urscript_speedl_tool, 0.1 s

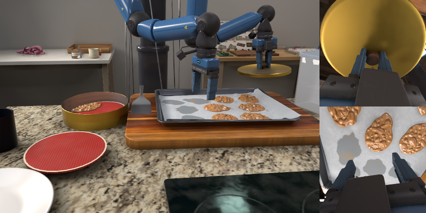R 151 278 861, -1 100 0, 39 0 -92, 87. L 475 254 1181, 10 99 -2, -98 9 -15, 30. Base. Camera 369, 0 36 93, 100 0 0

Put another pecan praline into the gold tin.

speedl(in_tool([0.121, 0.058, 0.003, -0.01, -0.01, -0.06]), a=5) # right
rq_move(20) # right
speedl(in_tool([0.000, 0.000, 0.000, 0.00, 0.00, 0.00]), a=5) # left
rq_move(255) # left
set_base([0.000, 0.000, 0.00])
